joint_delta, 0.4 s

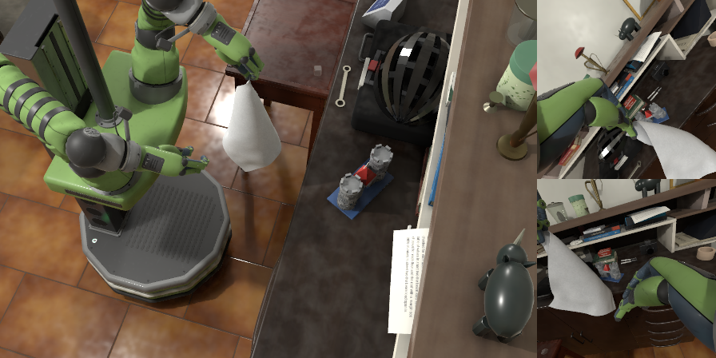R joints 30 -35 9 119 37 52 -9, 398 -285 1404, 27 66 -70, 95 -32 6, 11, tips 17 23 147, 15 64 144, 6 34 82. L joints -58 36 16 42 -64 90 30, 493 -152 1557, 32 19 -93, -92 32 -25, 0, tips 16 -28 147, 15 -43 145, 7 -37 68. Torso joints 527. Camera 739 -908 2548, -13 47 -88, 96 28 1

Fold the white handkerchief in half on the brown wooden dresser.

R500500500500500500500499t499494498i500500500m500500501 L500500500499500501499500t501467495i506531480m500500499
